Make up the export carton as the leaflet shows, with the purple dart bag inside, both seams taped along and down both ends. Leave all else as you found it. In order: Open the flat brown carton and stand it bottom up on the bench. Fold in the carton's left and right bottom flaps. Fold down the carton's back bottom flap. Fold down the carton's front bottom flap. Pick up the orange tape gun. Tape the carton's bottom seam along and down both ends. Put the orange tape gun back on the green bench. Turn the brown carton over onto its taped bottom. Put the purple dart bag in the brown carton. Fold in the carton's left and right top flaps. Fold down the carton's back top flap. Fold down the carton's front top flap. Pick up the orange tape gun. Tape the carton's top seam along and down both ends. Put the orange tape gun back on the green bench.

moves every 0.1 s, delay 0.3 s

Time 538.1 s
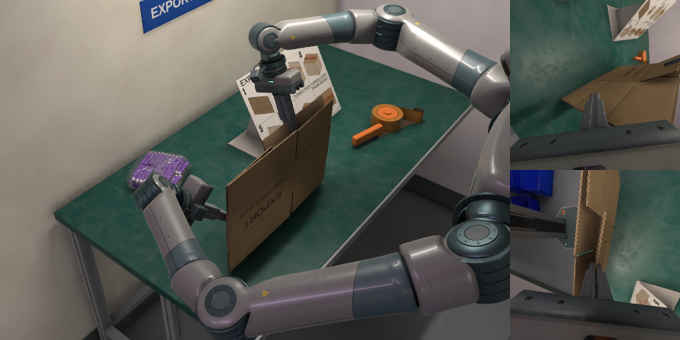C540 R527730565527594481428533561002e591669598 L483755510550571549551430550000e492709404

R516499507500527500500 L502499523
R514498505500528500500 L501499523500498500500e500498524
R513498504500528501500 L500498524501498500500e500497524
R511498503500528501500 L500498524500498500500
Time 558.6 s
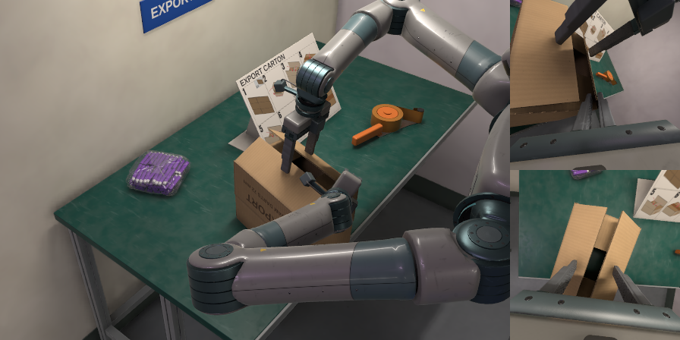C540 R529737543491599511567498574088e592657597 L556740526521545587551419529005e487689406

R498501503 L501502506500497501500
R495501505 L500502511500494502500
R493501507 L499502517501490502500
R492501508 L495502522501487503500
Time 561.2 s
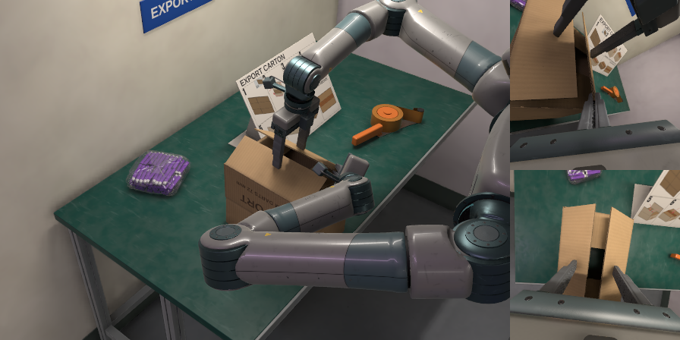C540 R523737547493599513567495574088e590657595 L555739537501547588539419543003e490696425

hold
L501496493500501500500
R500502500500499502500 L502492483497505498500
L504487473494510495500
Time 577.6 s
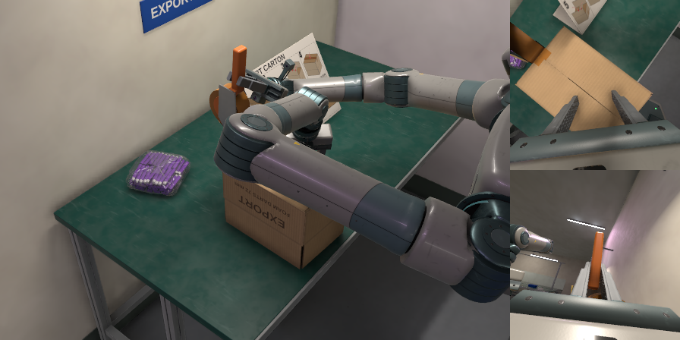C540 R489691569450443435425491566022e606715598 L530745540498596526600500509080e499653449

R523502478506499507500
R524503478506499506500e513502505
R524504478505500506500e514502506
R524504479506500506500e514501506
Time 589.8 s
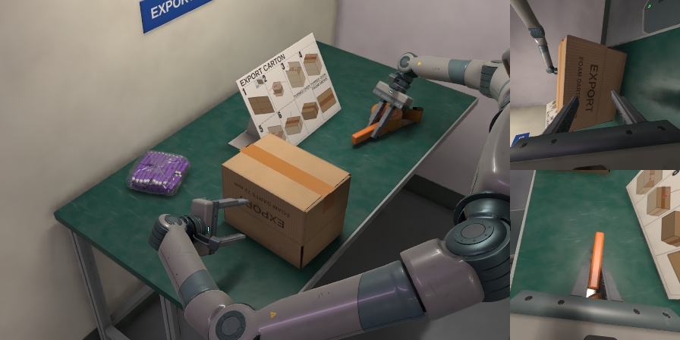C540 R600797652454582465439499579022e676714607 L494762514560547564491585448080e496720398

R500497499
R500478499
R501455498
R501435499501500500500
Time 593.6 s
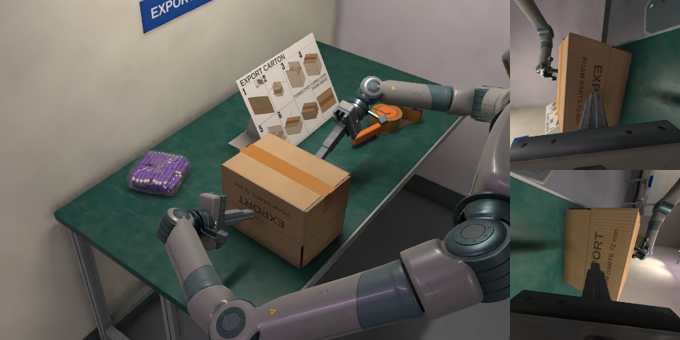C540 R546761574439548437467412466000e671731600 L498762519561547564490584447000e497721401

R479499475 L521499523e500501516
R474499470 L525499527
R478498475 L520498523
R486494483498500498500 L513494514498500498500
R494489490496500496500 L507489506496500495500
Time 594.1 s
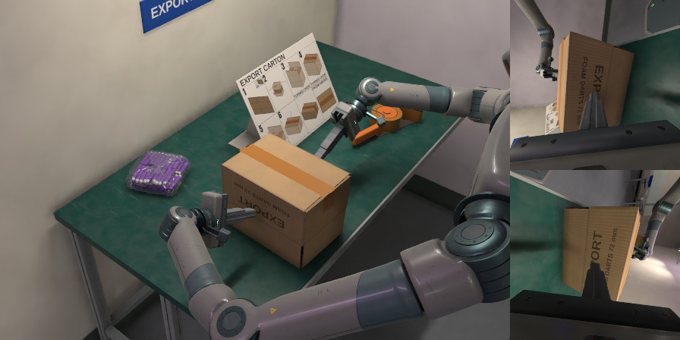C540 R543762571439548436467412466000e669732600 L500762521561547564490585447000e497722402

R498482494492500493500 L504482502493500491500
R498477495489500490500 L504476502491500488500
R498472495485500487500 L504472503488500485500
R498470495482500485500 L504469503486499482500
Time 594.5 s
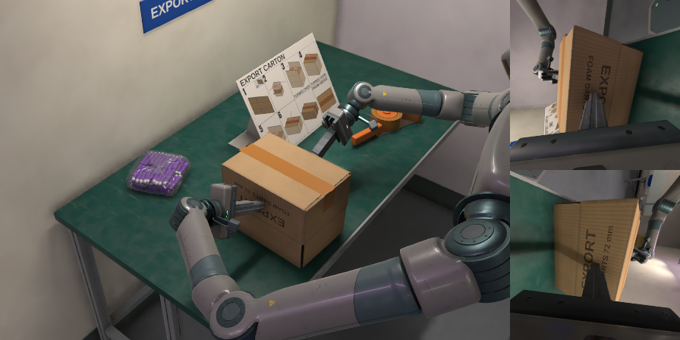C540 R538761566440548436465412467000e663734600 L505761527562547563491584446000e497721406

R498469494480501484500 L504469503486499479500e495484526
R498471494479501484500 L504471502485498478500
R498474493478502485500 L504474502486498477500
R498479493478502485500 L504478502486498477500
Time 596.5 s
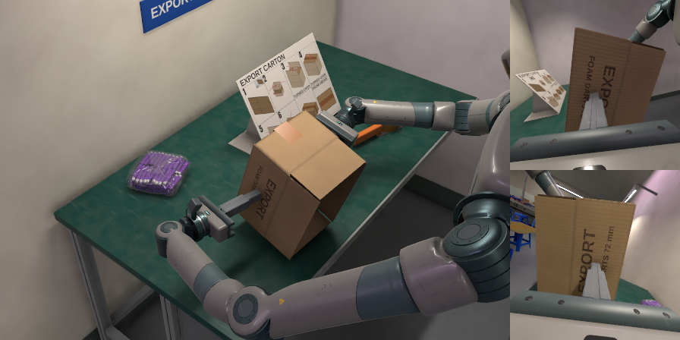C540 R537753564439504421422476558000e660740596 L504753528576503565565494424000e505734419

R498495493482513480500 L505495503482488481500e503506469
R498491493483513480500 L505491502481488481500
R499493494483513479500 L505492502480488482500
R499494494484512478500 L505494502480488483500
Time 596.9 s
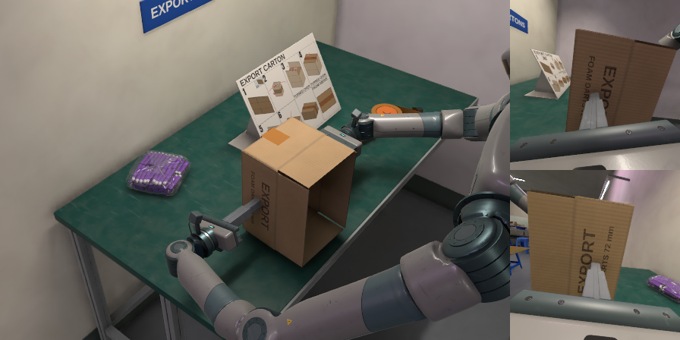C540 R537760564429501429429504571000e667742593 L504760528567501574570466437000e509742411

R499496495485511478500 L504496502480489483500
R499498495485511478500 L504498502479490484500
R499501496486510477500 L504500502479490484500e487479484
R499504496486510477500 L504503502478491484500e485475488
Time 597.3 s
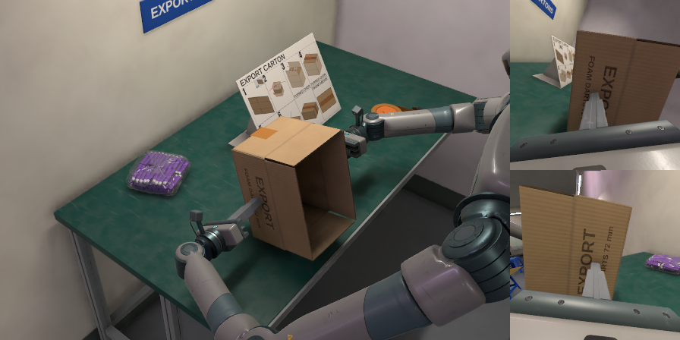C540 R537758564421506439443531576000e674736596 L503758528557506582569442456000e509741400

R499507496486509476500 L505506502478492484500e484473493
R499509495486508476500 L505508502478493484500
R499511496486507476500 L505510502478494485500
R499513496486506477500 L505513502478495485500
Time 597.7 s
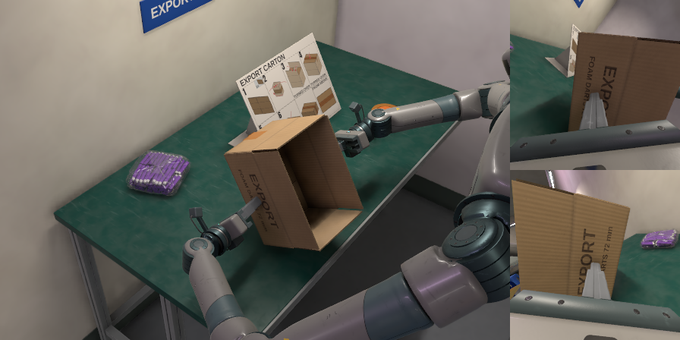C540 R537758564418517446462554575000e676726602 L503758528550516585561424479000e505735393

R500517496486504477500 L505517502478496485500
R499521496486503477500 L505520502478496484500
R499525497486503477500 L505525502478497484500
R498528496486502477500 L504528502478498484500
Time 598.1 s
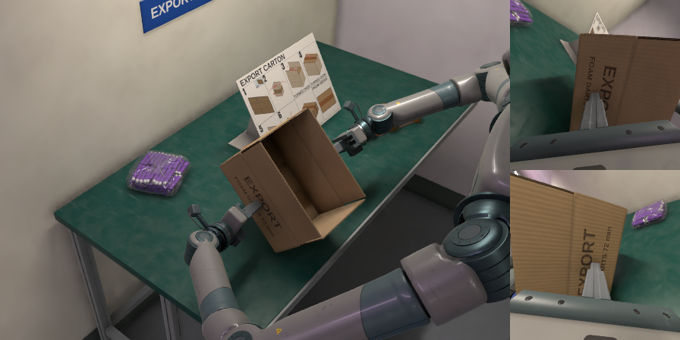C540 R538762564419530449484572568000e673715608 L503762527547529583548413503000e500727392

R499531496485502477500 L504531502479499483500e494491533
R499533496484501478500 L504532503479499483500
R499532496485501480500 L505532502481499483500
R498530495486500483500 L505531502483500485500
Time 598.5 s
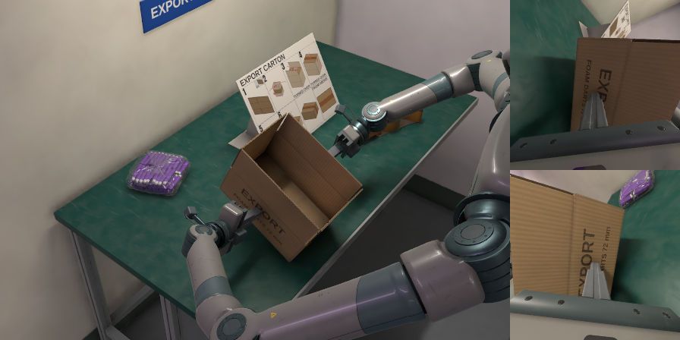C540 R538769564426541447505583556000e666709611 L503769527550540577533409526000e497721397

R498525495488500486500 L505526501487500488500
R498519495491500490500 L505520502490500490500
R498512495494500494500 L505512502
L505506502
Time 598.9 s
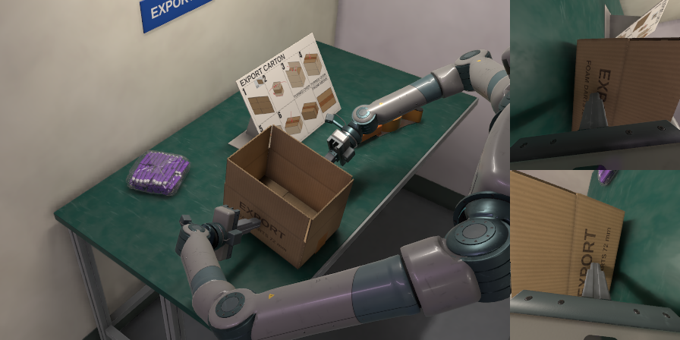C540 R538779564435547441524587542000e659710612 L503779527557546568517412545000e496720407

hold
hold
hold
hold
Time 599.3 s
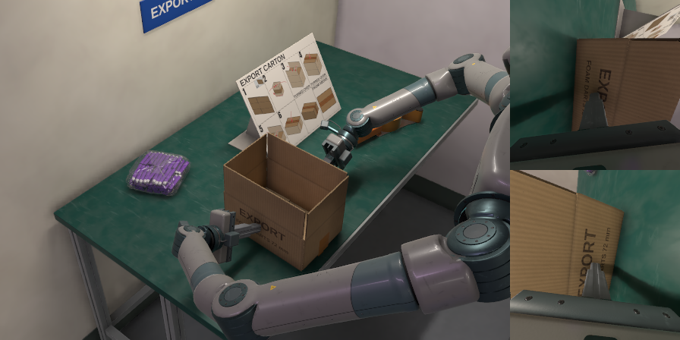C540 R539784565439548437532588535000e655712611 L503783527561546565510415552000e497721412

R508488506500500499500 L492493489499500501500
R517476516501500498500 L482481479498501503500
R521461520505500495500 L480465476496503507500e485466483
R518451516509500491500 L484451480494505513500e480448485
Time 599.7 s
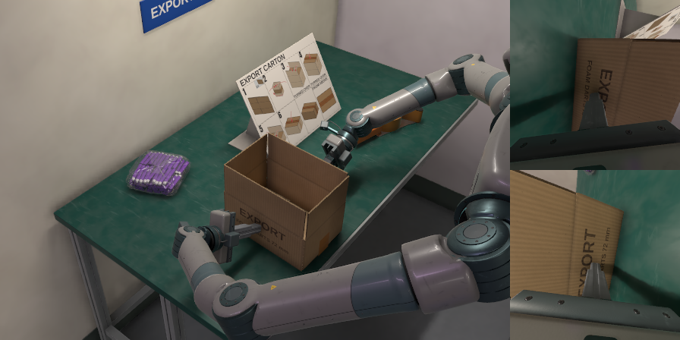C540 R539784565439548437532588535000e655712611 L503783528561546565509415552000e497722412

R510444506513499488500e502447512 L494444489491507518500e478436493
R503442500516500485500e492448511 L499442495489508521500e480429502
R499440498518500483500 L502440499488509523500e483424511
R498438497519501482500 L502438501488509524500e488422515
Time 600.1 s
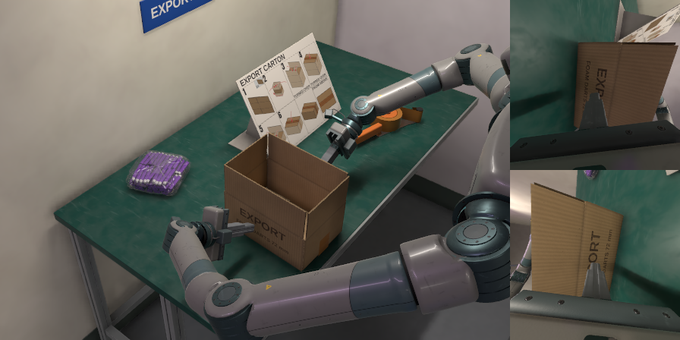C540 R543775569441553439536585538000e660703613 L498776522560551562515417554000e494714407

R497436498519501482500 L503436502488509524500e492420521
R496437496519501483500 L504437503488509524500
R490447489517501485500 L511447510489508520500
R482458480513501488500 L519458519491506516500
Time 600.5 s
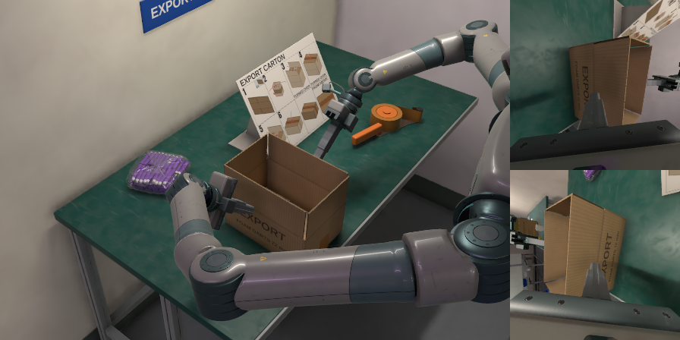C540 R544758569452571449549570552000e657687617 L498758522550571550538430561000e488691408

R471474468 L530474530
R464486460504500496500 L537486537497502505500e508481544
R469494465 L532494531e507490536
L521497520
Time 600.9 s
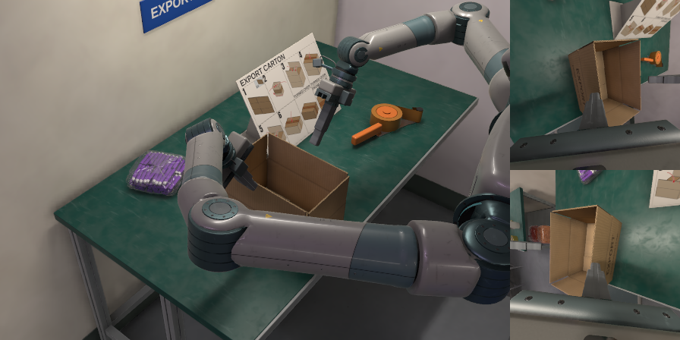C540 R541740566465586464559551563000e645675617 L501741525536586537557449564000e488669416

hold
L505498502501500500500
L502498499
R500499498
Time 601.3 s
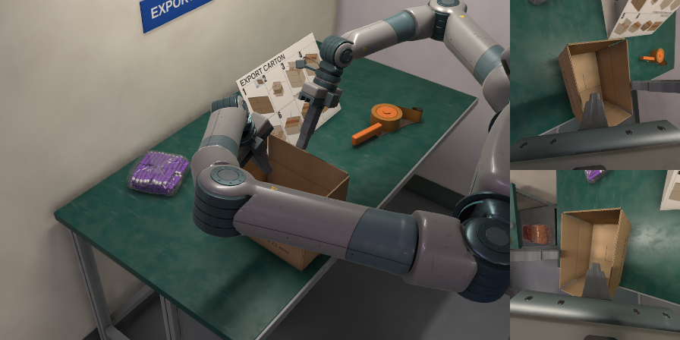C540 R531737557468589467561546564000e630671615 L510737535533588534561453564000e490664427

hold
hold
R501511500500499500500 L501511498500499500500
R503523501500498500500 L501523497500498500500
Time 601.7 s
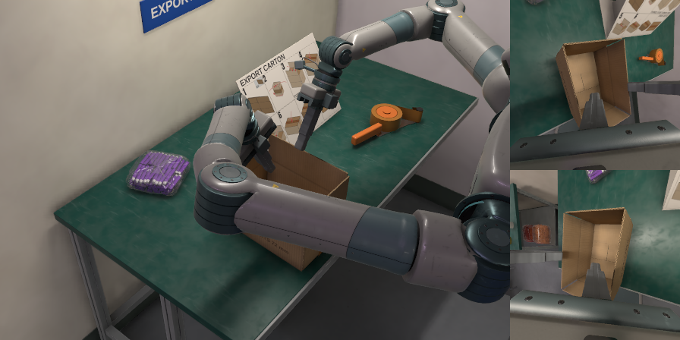C540 R531737556468589467561546564000e629671615 L511737535532588534561453564000e490664428

R504533503500497500500 L501534496500497500500
R504536505500497500500 L500536495500497500500
R507531509 L496531491500497500500
R511524512500498500500 L492524487
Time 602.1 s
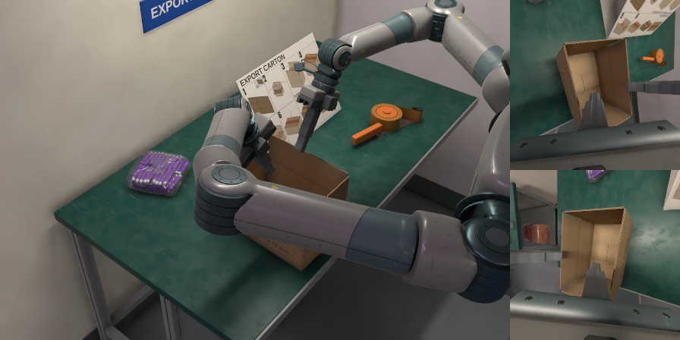C540 R531740556468589466560546565000e629673615 L511740535532588534560453564000e490665428

R516516516e516505503 L487516481e497510486
R518509519 L484510478e497505484
R521506522 L482507475e497504481
R520506522 L481506476
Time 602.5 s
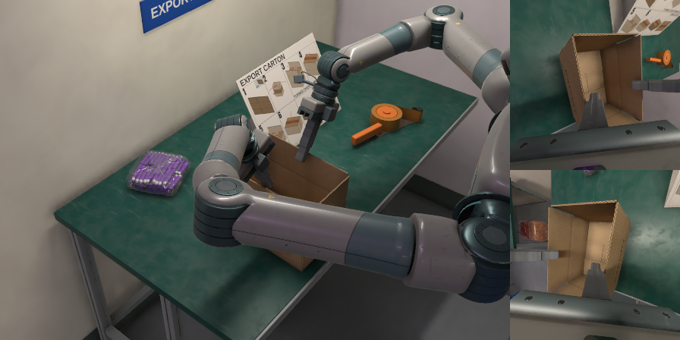C540 R532750559469589465559547566000e631678615 L510750533531588535558453566000e489671426

R516505517 L485505481
R509502508 L492502489
R494498491 L507498506
R481492476 L520492521
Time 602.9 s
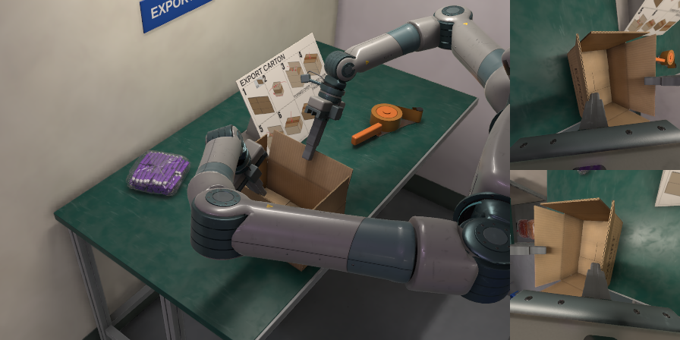C540 R538752565469588465558547566000e638679616 L505753527531588536558453566000e488672421

R480477475 L521477522
R487461483 L514461514e503479512
R496443494 L504443503e503467501
R503435499 L500434496
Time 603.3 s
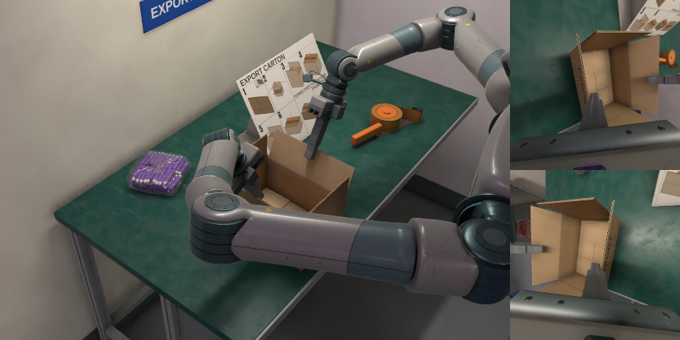C540 R538752565469588465558547566000e638679616 L505753527531588536558453566000e488672421

R505449500 L499449494
R503468500 L499469496
hold
hold
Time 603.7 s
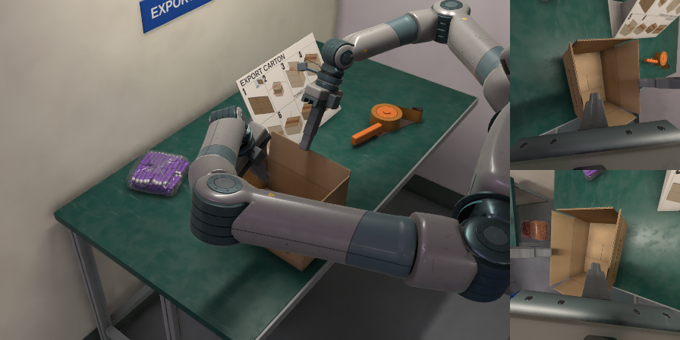C540 R535739561469589465558547567000e635673616 L508739531531588535558453567000e489664423

L500498499
hold
hold
hold
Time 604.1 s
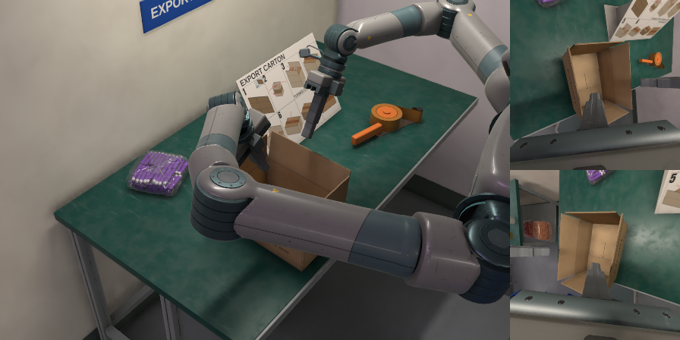C540 R535732562469589465558547567000e636670616 L507732530531588535558453567000e489660422

L501499499
L501499499
hold
hold
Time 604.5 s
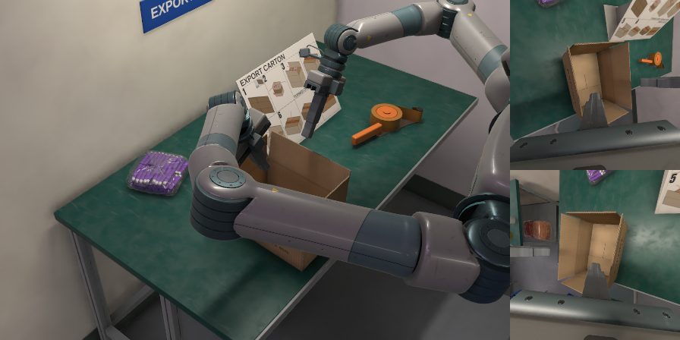C540 R535731562469588465558547567000e636670616 L507731530531588535558453567000e489660421

R508499521505501495540e501491500
R515499544509502490540 L498499496
R521499563512503486540 L486499481
R524500571513504484540 L471499464
R525499573514504484540 L459498449
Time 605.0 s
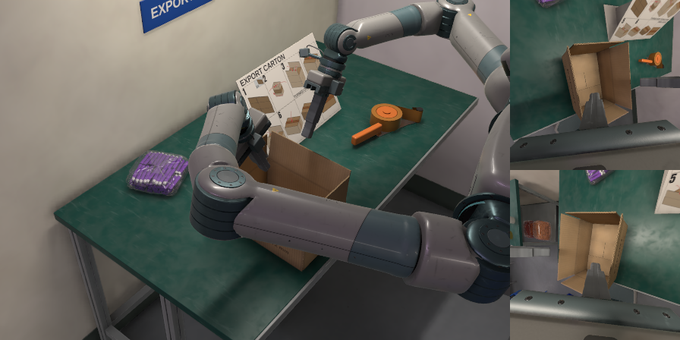C540 R536732563470589465559546567000e636670616 L507731530531588535558453567000e489660422

R525498574515504484540 L453498441e496509451
R525498574515504484540 L452498439e498508452
R525497575516504484540 L454498442e500507456
R526498576516504484540 L467499457e501505469
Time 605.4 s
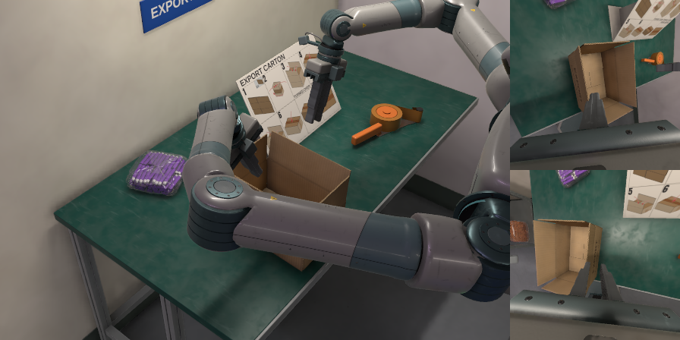C540 R542732583483596478567528569039e637666616 L501731522531588535558453567000e488661414

R526497576516504484539e486489496
R526497576516504484500e484491496
R526496577516504485500e482492496
R526496576517503485500e481492495
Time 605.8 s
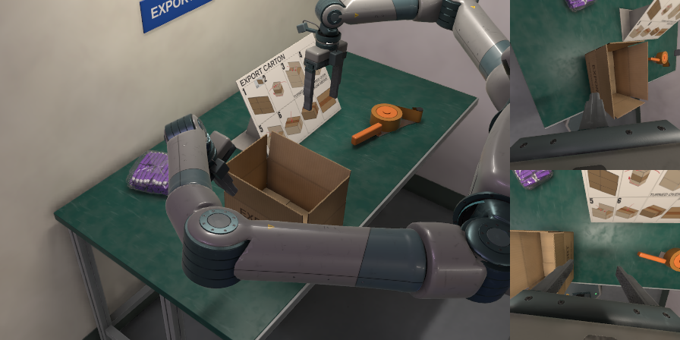C540 R550731606499600493572506569118e636663615 L486731505531588536558453566000e488663399

R526495576517503485500
R525494575517503485500
R523494572517503486500
R518495553513503490500
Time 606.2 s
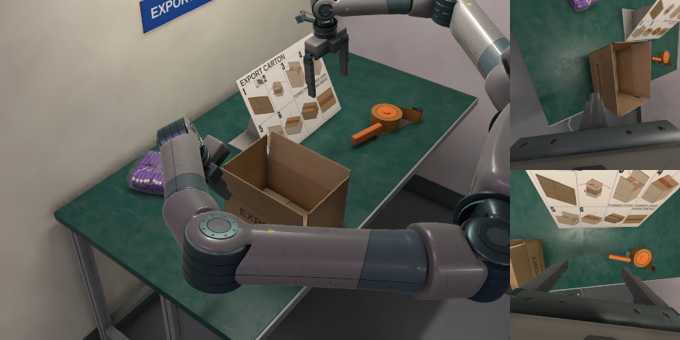C540 R558731630515599508574483565128e633660614 L484731503531588535558453566000e488663397

hold
R505497513
hold
R501498500
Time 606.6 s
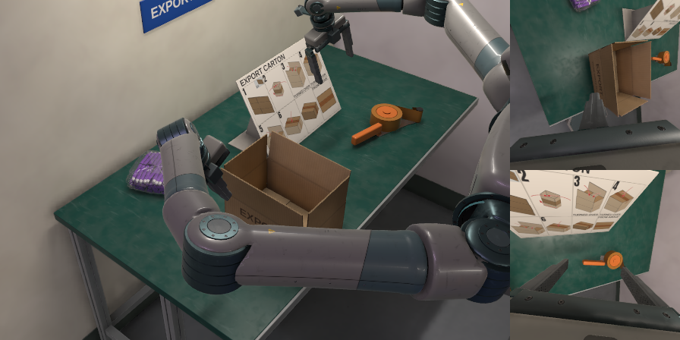C540 R565730652530593522572463558128e627659613 L484731503531588535558453567000e488663397

hold
hold
hold
hold
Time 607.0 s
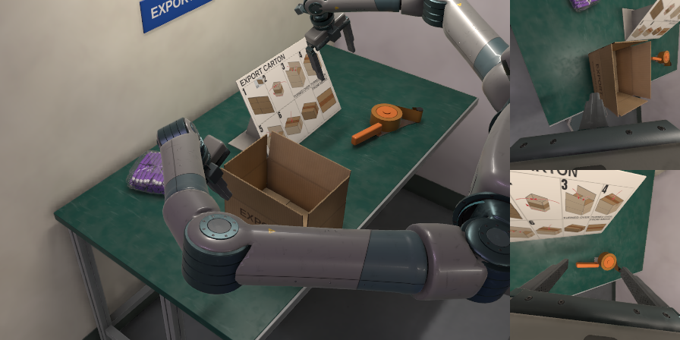C540 R566729655532591525572459556128e626659613 L484731503531588535558453567000e488663397

L500500499
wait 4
B501500503
B505499512
B511498525
B518497539
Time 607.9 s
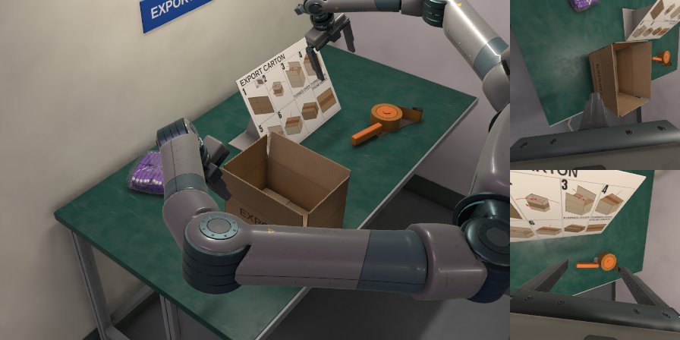C540 R566730655532591526572459556128e626659613 L484731503531588535558453567000e488663397

L498501499 B523497550
L498500499501499500500 B527497560
B530497568
B533497574
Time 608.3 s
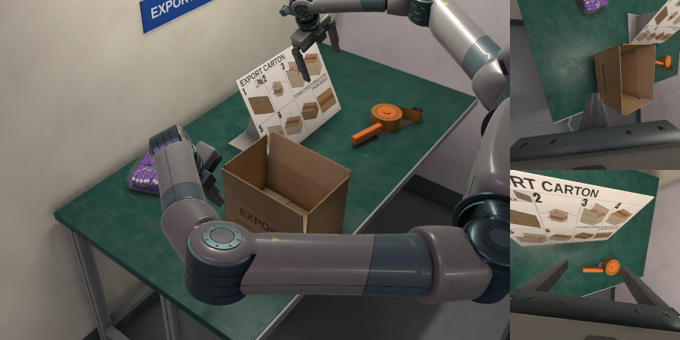C540 R550729652530591528568460561128e612660614 L478731495529588537554453570000e488663390

B534497577
B534496578
B533496576
B532497571
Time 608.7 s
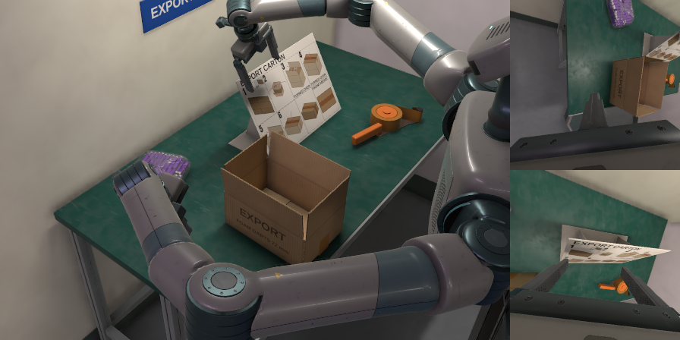C540 R501730638524591533555459573128e570659613 L461731470521588543538453579000e492663369

B529497563
B524497554
B519497544
B513498532
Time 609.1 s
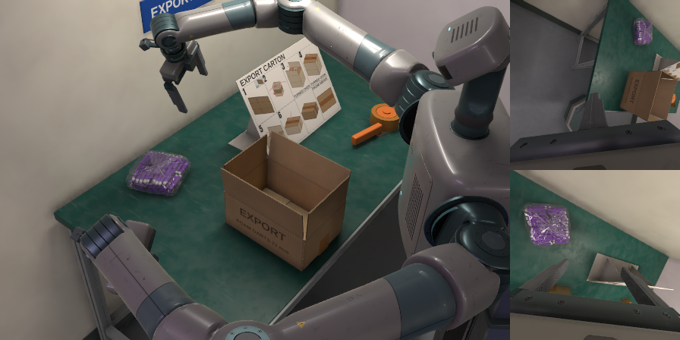C540 R451730611517591537537459583128e524659601 L449731438511588546520453586000e501663346

B508499518
hold
hold
hold
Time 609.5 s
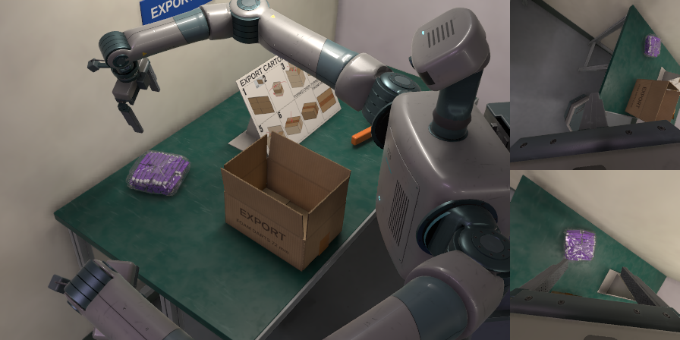C540 R424729589512591539526459587128e498659590 L445731418504588547508452588000e510663333

hold
hold
R501518499
R502537499500499500500
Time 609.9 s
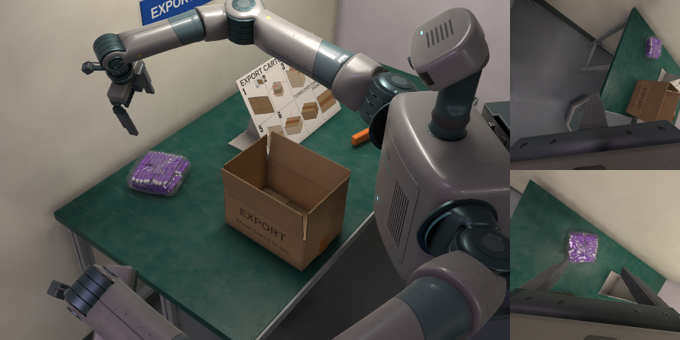C540 R422729588511591539525459588128e496659589 L445731416504588547508453588000e510663332

R503553500
R502560500
R502562500500499500500
R502563499500498500500
